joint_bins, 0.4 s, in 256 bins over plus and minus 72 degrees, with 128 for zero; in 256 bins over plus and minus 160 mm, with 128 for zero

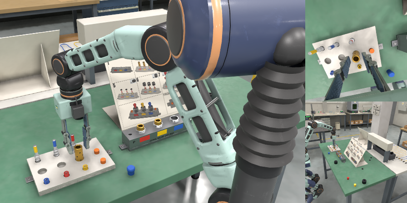R joints -20 28 2 88 -1 63 23, 524 195 77, 1 0 -100, 0 -100 0, 42. Torso joints 259. Base. Camera -265 410 695, 73 -46 -50, -52 -85 2

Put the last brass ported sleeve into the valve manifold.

128 128 128 128 128 128 128 0 128 128 128 128
